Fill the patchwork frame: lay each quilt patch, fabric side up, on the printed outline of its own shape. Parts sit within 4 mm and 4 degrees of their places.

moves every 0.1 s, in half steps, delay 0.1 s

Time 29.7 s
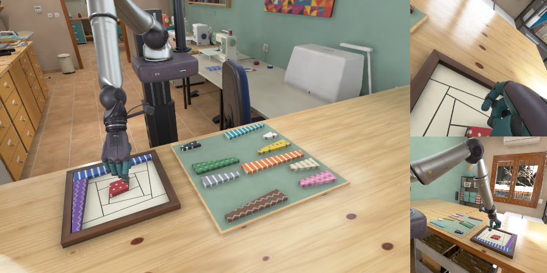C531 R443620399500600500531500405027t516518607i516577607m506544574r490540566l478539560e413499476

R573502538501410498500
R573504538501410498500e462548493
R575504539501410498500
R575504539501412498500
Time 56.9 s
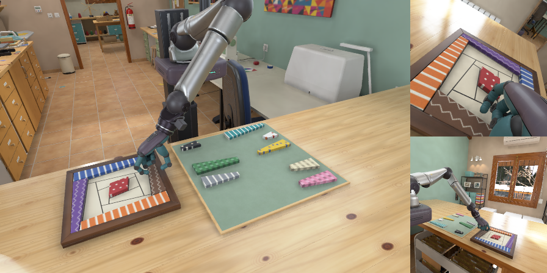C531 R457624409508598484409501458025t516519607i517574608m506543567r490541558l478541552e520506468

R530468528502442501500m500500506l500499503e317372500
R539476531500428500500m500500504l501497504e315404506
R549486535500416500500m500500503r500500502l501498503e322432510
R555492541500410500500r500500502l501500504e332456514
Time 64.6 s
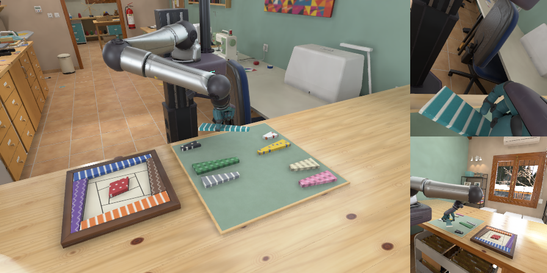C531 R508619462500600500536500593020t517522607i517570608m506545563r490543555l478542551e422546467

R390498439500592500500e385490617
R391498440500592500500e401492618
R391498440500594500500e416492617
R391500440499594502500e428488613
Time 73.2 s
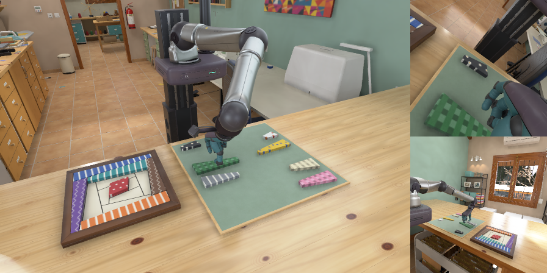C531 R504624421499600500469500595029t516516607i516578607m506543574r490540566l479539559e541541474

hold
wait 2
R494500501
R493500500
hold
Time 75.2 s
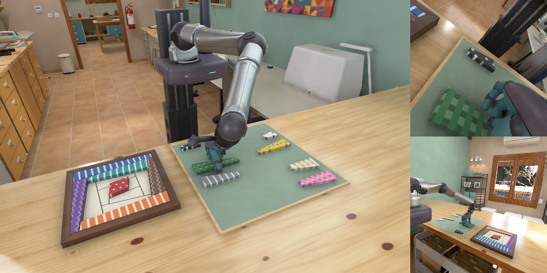C531 R504632422500600500469500595026t516519606i516575607m506543574r490540566l479539559e540545473

Ri500495500
Rt500499500i500498500
Ri500498499
Rt500502499i501497498m500500497r500500497l500500498
hold
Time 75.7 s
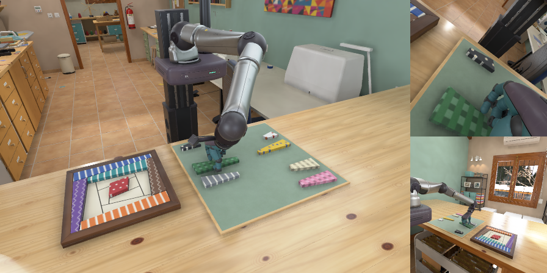C531 R504632422500600500469500595023t517520606i517572607m506543574r490540566l479539559e540545473

Rt500505499i500496499m500500497r500500497l500500497
Rm500500497r500500497
Ri501495499m500500497l501501498
Rm500500497r500500497l501501498
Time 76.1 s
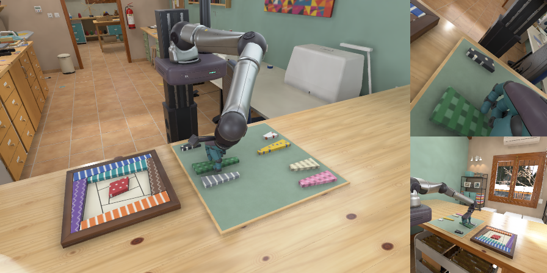C531 R504631422500600500469500595022t517521606i517572607m506544570r490540562l479540556e540545473

hold
Rm500500497r500501497l500500498
R497496501
R494474501m500500497r500501498l500500498
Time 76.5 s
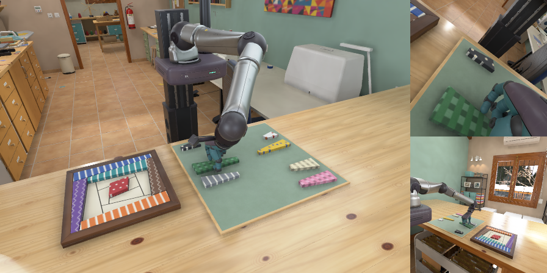C531 R504631422500600500469500595022t517521607i517572607m506544566r490541558l479540553e540545473

R488448497501494498500e504478505
R453432481501476498500
R413434463500454500500i500495499m500501499r500501499l500501499
R381456450500438500500
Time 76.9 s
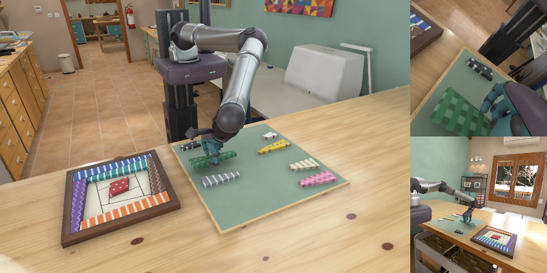C531 R498622419500600500458500591022t517521607i517572608m506544564r490541557l478541552e539541473

R364476442500430500500e474504477
R361490440500426500500m500501499r500501499e472518473
R357496438499424502500
R357498438499422502500
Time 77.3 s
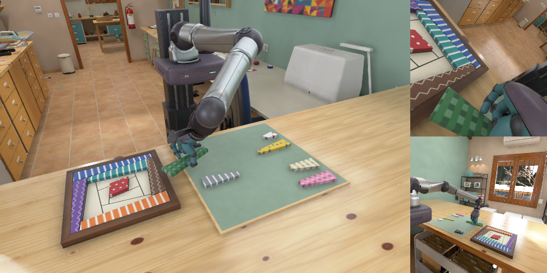C531 R475619408501600501425500566022t517521606i517572608m506545563r490543556l478541551e534542468

R357498438499422502500
R357498438499424502500
R357498438499424502500e446498462
R359500439499424502500
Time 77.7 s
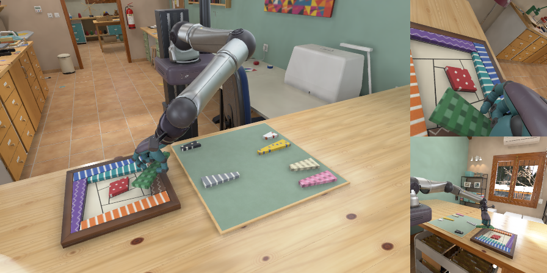C531 R451619397501600501403500526022t517521606i517572608m506545562r490543556l478541551e526541462

R357500438497424501500
R356500440497424501500
R362502441497426501500
R384512452496438502500
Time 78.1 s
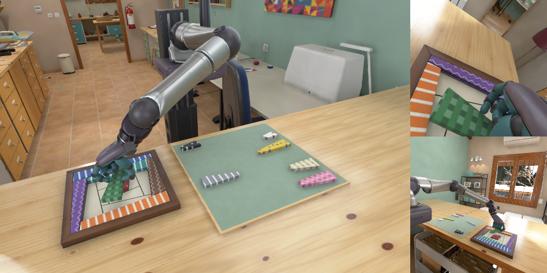C531 R427619387501600502402501482022t517521606i517572608m506545562r490543556l478541551e510536454

R413522463496452502500
R450518478
R477510491497486501500
hold
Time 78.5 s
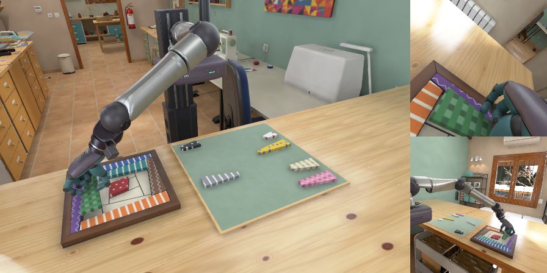C531 R415622382500600501408500461022t517521606i517572608m506545562r490543556l478541551e498533450

hold
hold
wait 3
R503498502
hold
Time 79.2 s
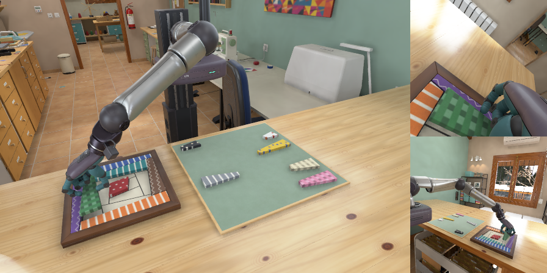C531 R415623382500600501408500461022t517521606i517572608m506545562r490543556l478541551e498533450

hold
hold
R497510505498500499500
R496520507498498499500e498512499
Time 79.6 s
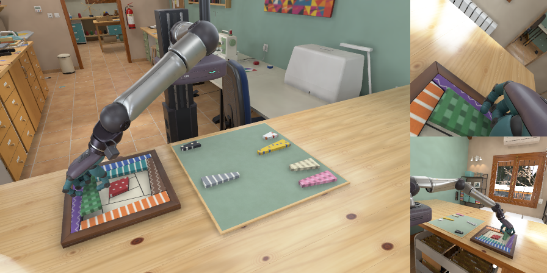C531 R416623382500600500408500461022t517521606i517572608m506545562r490543556l478541551e498533450

R495522509
R499518506
R499516502
R501516498
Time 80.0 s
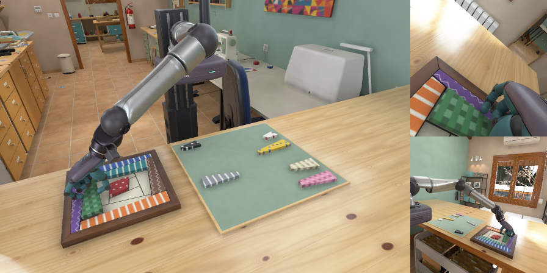C531 R415627382500600500408500460022t517521606i517572608m506545562r490543556l478541551e498535450

R499512497
R501508498
R500506500496500500500
R499506502492500498500
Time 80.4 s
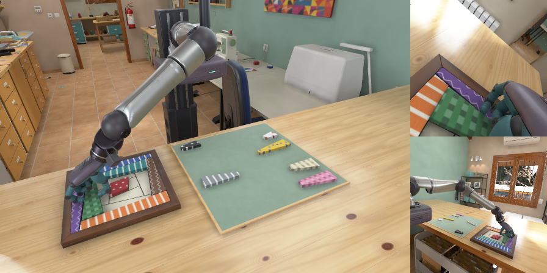C531 R415629382500600500408500460022t517521606i517572608m506545562r490543556l478541551e497536450

R496506502489500495500
R494504501490500496500
R494502501
R499500502497500498500
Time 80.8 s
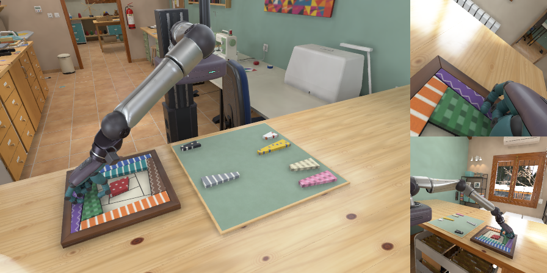C531 R415630381502600494408500460022t517521606i517572608m506545562r490543556l478541551e495534449

R499498502
hold
hold
Rt500503499i501496499
R501496503t500501500i500499500
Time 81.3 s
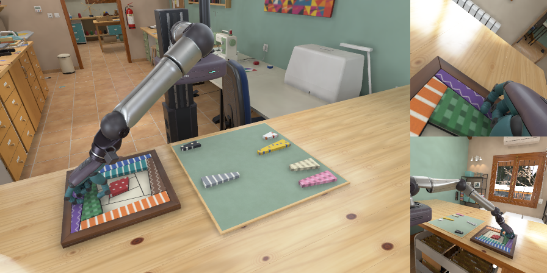C531 R415630381503600494408500460022t517521606i517572608m506545562r490543556l478541551e495534449

R501494503t500499500i500501500
R501490503t499496500i499503500
R507472507500492500500t499496500i499504500
R519454512500482500500t500501500i500500499m500499505r500498503l500499503
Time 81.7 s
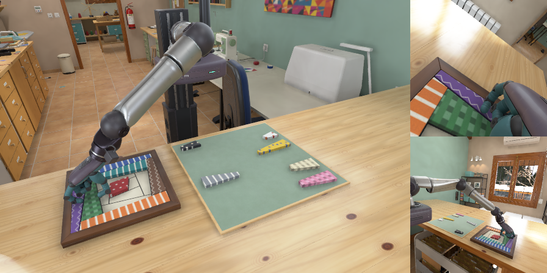C531 R415628382503600494409500459027t516518607i516574608m506545562r490543556l478541551e495532449

R540450522500462500500m500499506r500498506
R560458532502442501500t501503500m500500506r500498506l501498504
R574472536502430501500i500499500m500500506r500500502l501499504
R578484534502428501500m500499505r500500502l501499504
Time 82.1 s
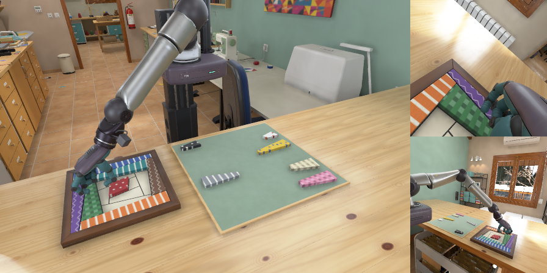C531 R423622386504600495424500435023t517521607i517573607m506544570r490540562l479539556e485509454

R579490532500428500500m500499504r500500502l500500503
R583492533500424500500r500499503
R588492533498418499500r500500502l500500501
R593492536498414499500r500500502
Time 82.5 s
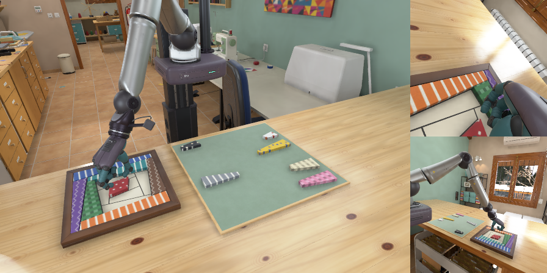C531 R437621392505600499459501409022t517521607i517573607m506543574r490540565l479539559e455495465

R595492540498410499500
R597494541498408499500
R598496544498408499500
R597500545498408499500
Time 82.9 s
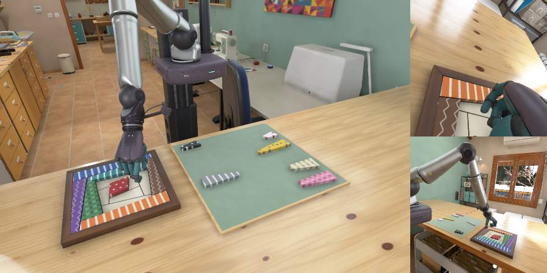C531 R454620399504600500511500401022t517521607i517573607m506543574r490540566l479539559e434496475

R597500545500410500500
R595502547501410498500e439554519
R597502548501410498500
R597502548501408498500
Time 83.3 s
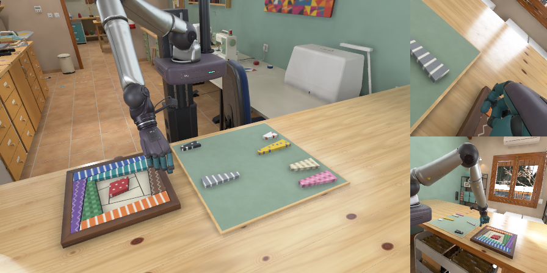C531 R470620406502600502560500420022t517521607i517573607m506543574r490540566l479539559e423504479

R597502548501408498500
R597504548501408498500
R597504548500408500500
R598502546500410500500
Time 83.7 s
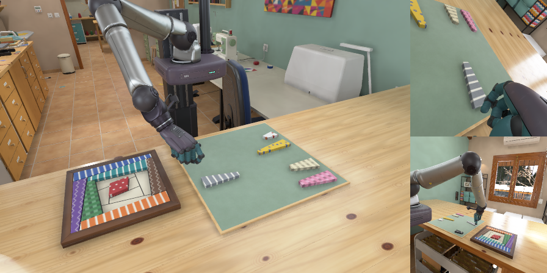C531 R487620413501600502593500464022t517521607i517573607m506543574r490540566l479539559e421512475

R598500546500410500500
R597500545500410500500
R597500548500410500500
R597498545500410500500
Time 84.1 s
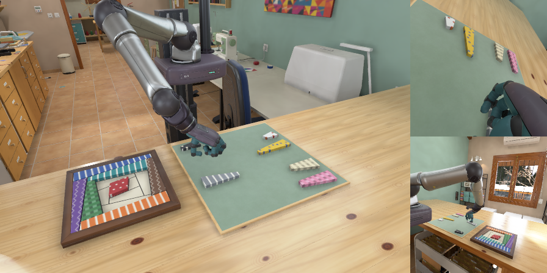C531 R504620421500600502599500517022t517521607i517573607m506543574r490540566l479539559e429519466

R598498546500410500500
R597498545501410498500
R597498545501410498500
R597500545498410499500
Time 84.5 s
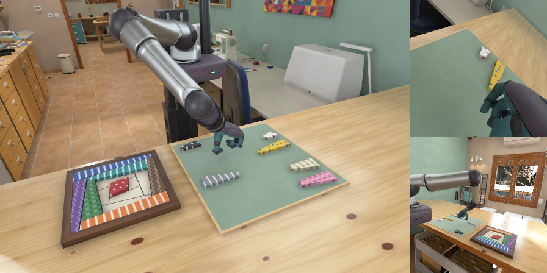C531 R520620428499600502576500565022t517521607i517573607m506543574r490540566l479539559e444524456

R598498546498410499500
R598498546498410499500
R597498545500410500500
R597500545500410500500e639532480
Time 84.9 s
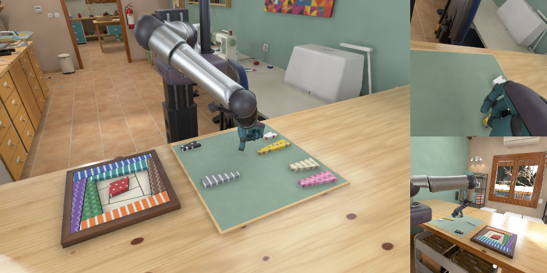C531 R537620436499600500532500595022t517521607i517573607m506543574r490540566l479539559e466528449

R597500545500408500500
R597502545501410498500
R593504543501412498500
R579516539500424500500
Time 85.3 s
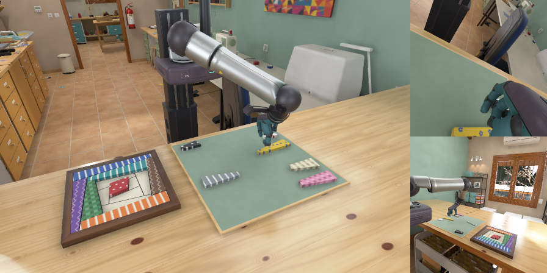C531 R554621443500600501478499598022t517521607i517573607m506543574r490540566l479539559e490533449

R559526530500442500500
R533524518500466500500
R514514508498484499500
R502504504
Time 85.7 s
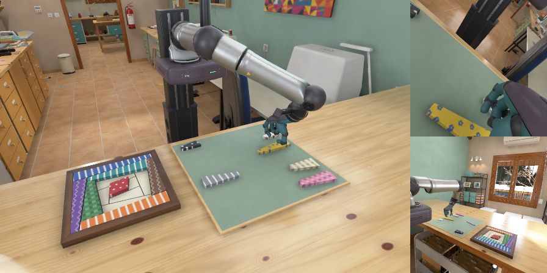C531 R562624447500600501454499589022t517521607i517573607m506543574r490540566l479539559e503536451

hold
R499498502500500500500
hold
hold
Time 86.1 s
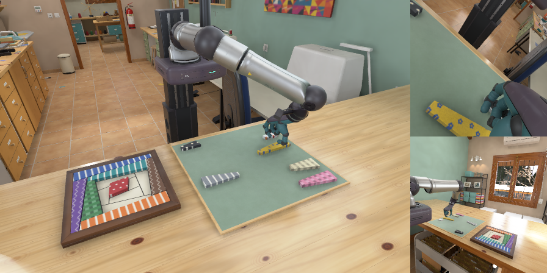C531 R562625447500600500453500588022t517521607i517573607m506543574r490540566l479539559e504537451

R497514501
R497530501
R497536501
R497530501
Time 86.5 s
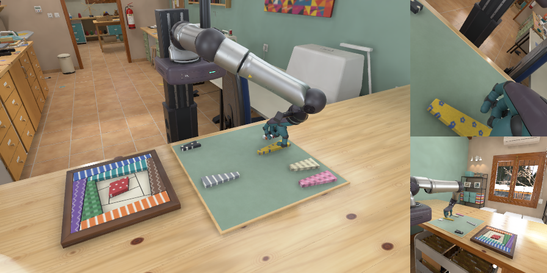C531 R562628447500600501453499588022t517521607i517573607m506543574r490540566l479539559e505539451

R496520502
R496512502
hold
hold
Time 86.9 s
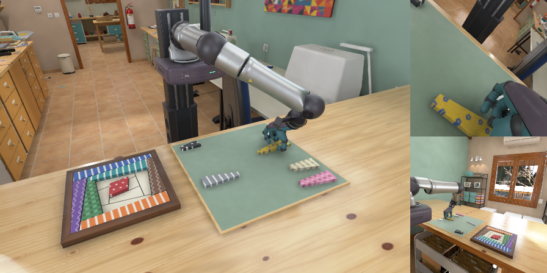C531 R562631447500600501453499588022t517521607i517573607m506543574r490540566l479539559e505541452

hold
Rt500505500i500495500
hold
Ri500495500
Ri500495500
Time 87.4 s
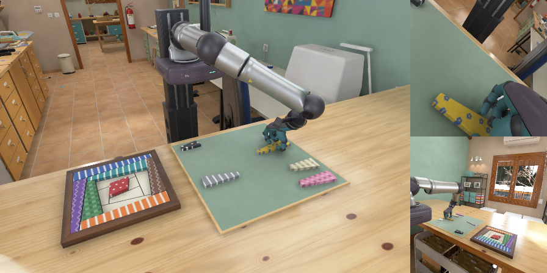C531 R562631447500600501453499588015t517525607i517568608m506543574r490540566l479539559e505541452

Rt500499500i500499500
Rt500500499i500498499r500500499
Rt500503498i501496498m500500497r500500497l500500498
Rl501500497
Rt501504498i501494498m500500497r500500497
Rm500500497r500500497l501501497
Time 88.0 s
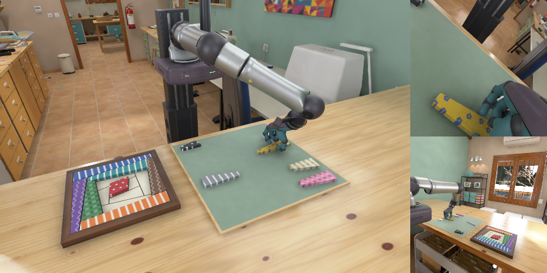C531 R562631447500600501453499588015t517525607i518567608m506544571r490540563l479539557e505541452

Rm500500497
Rm500500497r500500497l500500498
Rt499504499m500500497r500500497l500500498
hold
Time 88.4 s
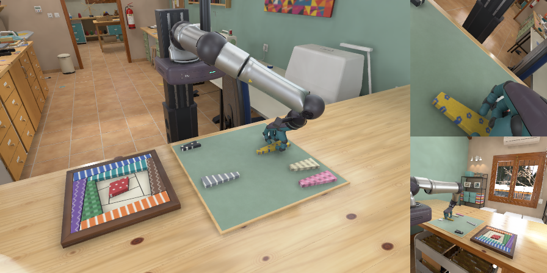C531 R562631447500600501453499588015t518525607i517567608m506544568r491540560l479540554e505541452

Rm500500497r499501498l500501498
hold
hold
R496500500m500501498r500501499l500501499
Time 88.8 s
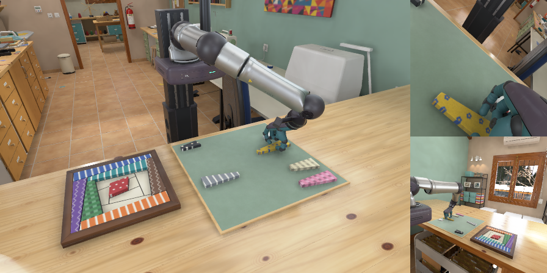C531 R562631447500600501453500588015t517525607i517567608m506544563r490541557l478541551e505541452

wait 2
R493470500500502500500r500501499
R483444494500508500500e469470493
R451430477500534500500e423456483
R413438458500562500500e377456478
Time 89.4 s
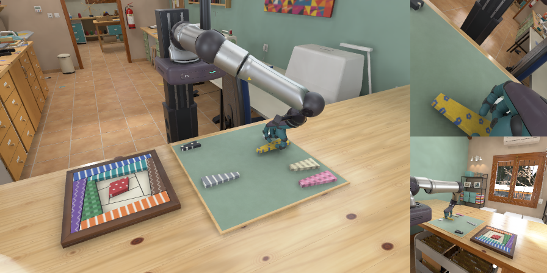C531 R561626446500600500456500590016t517525607i517567608m506545563r490542556l478542551e500536450

R386458441500582500500e347464481
R376480435500592500500
R373494436501594498500
R373498436500594500500
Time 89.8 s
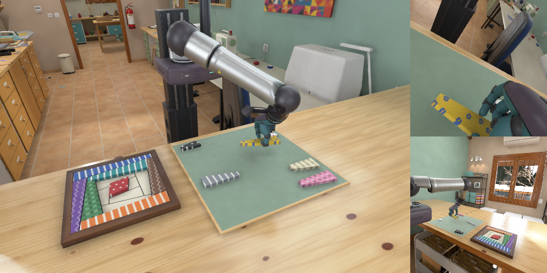C531 R542620436500600500502500600016t517525607i517567608m506545563r490542556l478542551e473530448

R371498435500594500500
R373498436500594500500
R373498436500594500500e364490545
R373500436500592500500
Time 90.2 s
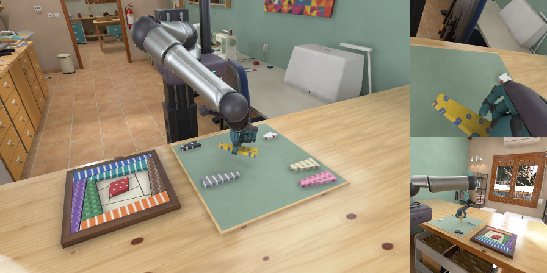C531 R521620425500600500555500584016t517525607i517567608m506545563r490542556l478542551e449527453

R373498436500592500500
R375498437498592499500
R375498437498594499500
R376498435498594499500
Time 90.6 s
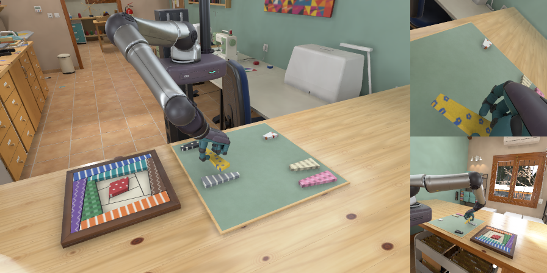C531 R499620413500600500591500542016t517525607i517567608m506545563r490542556l478542551e430525463

R375500437500594500500
R376498435500592500500
R375498437500592500500
R375498437497594501500
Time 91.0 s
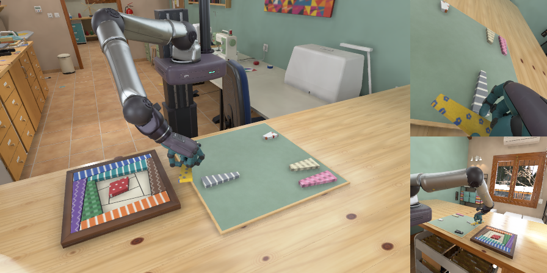C531 R478620402500600501599500488016t517525607i517567608m506545563r490542556l478542551e420522472

R375500437497594501500
R376498435499594502500
R377498436499592502500
R381500438499590502500
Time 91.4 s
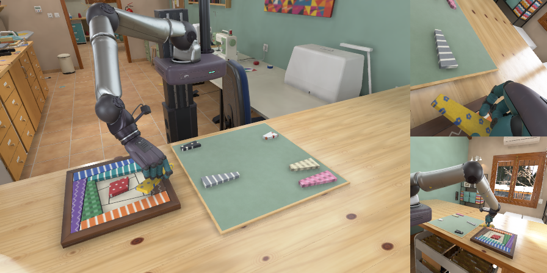C531 R456620390500600501578500437016t517525607i517567608m506545563r490542556l478542551e417518476

R400510448497576501500
R425520461497558501500
R457520478499534502500
R480510490499516502500
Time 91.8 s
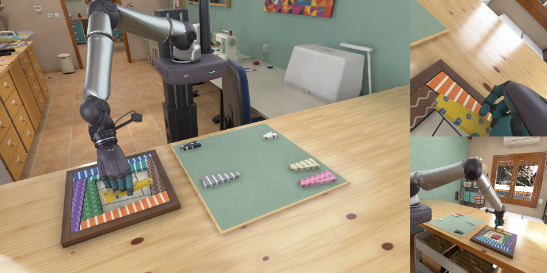C531 R439622381501600500544500410016t517525607i517567608m506545563r490542556l478542551e420517474

R496502500
hold
hold
hold
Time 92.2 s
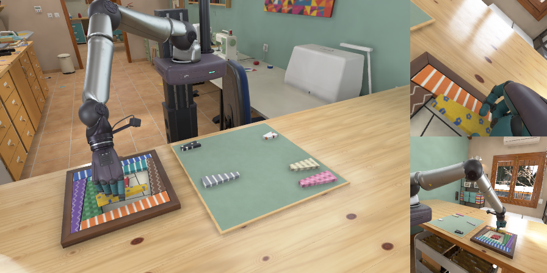C531 R438623381500600500540500409016t517525607i517567608m506545563r490542556l478542551e420517474

hold
R503498502
R505498503
R505498503
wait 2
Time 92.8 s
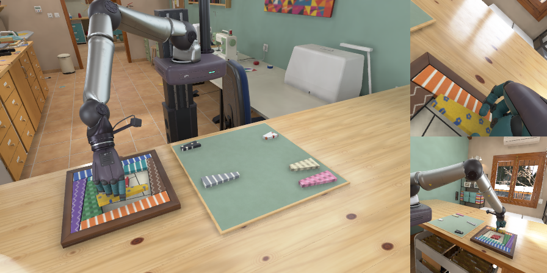C531 R438623381500600500541500409016t517525607i517567608m506545563r490542556l478542551e420517474

R506508501499502506500
R507516500496504510500
R509518501496504510500
R503514502
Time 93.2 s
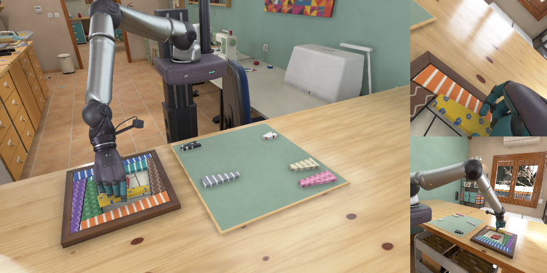C531 R439625380497600499539500408016t517525607i517567608m506545563r490542556l478542551e422516472

R502514504
R501514506
R504512505
R506506506
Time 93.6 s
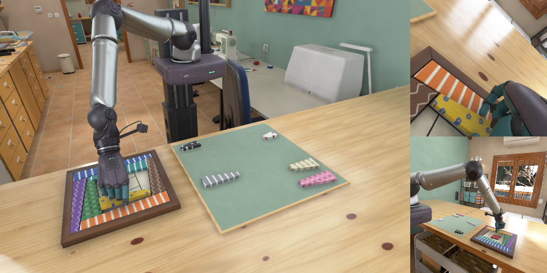C531 R439628380495600498539500408016t517525607i517567608m506545563r490542556l478542551e423517471

R504506505502500497500
R502506504504500490500
R499506497505500489500
R501504494504500490500
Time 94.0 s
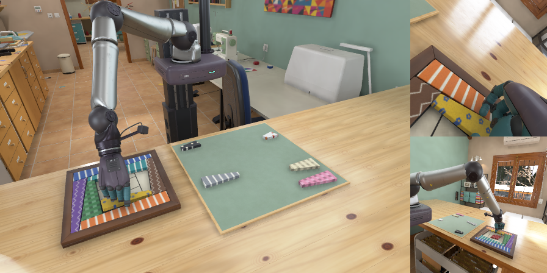C531 R440629381498600500539500408016t517525607i517567608m506545563r490542556l478542551e421520472

R501502494501500494500
hold
hold
hold
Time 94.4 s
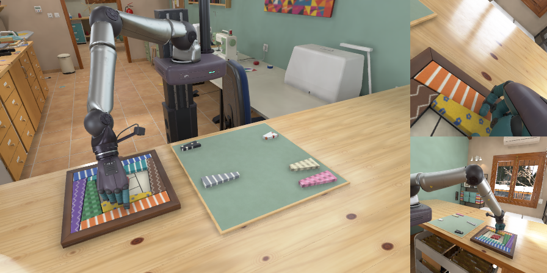C531 R440630380502600501539500408016t517525607i517567608m506545563r490542556l478542551e421522471

Rt500503498i501496499r500501500
R502496501t500501500i500499500
R502494501t500499500i500501500r500499500
R503490502t499496501i499503500r500499500
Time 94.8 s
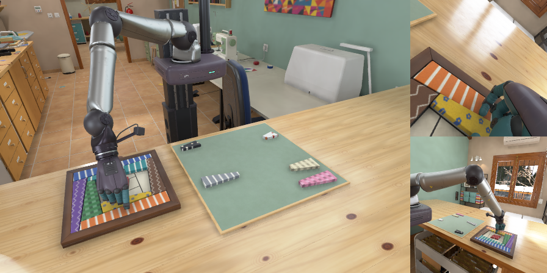C531 R440630380502600501539500408016t517525607i517567608m506545563r490543556l478542551e421522471

R513472506t499496500i499504500
R531454507t499496500i499506500m500499504r500499502l500499502
R573446512500502500500t500497499m500499506r500499506l501497503
R614452516m500500506l500498505
